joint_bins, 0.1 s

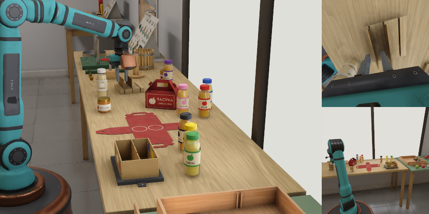R joints -44 0 110 0 71 110, 474 404 68, 0 0 -100, 91 42 0, 30. Base. Camera 898 -1810 656, -10 95 -31, 99 11 0

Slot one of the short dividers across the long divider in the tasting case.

128 128 128 128 128 128 0 128 128 128
